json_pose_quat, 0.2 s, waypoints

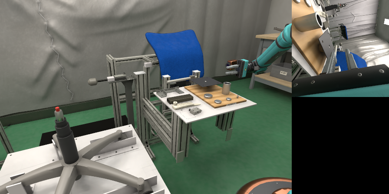R 755 -205 129, 15 99 -4, -1 4 100, 27. Base. Camera -86 669 471, 85 -30 -43, -35 -94 -3
{"arm": {"position": [0.755, -0.205, 0.129], "rotation": [0.058, 0.050, 0.718, 0.691], "gripper": 0.027}, "base": [0.000, 0.000, 0.000]}

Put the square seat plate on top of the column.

{"arm": {"position": [0.766, -0.185, 0.083], "rotation": [0.055, 0.055, 0.706, 0.704]}}
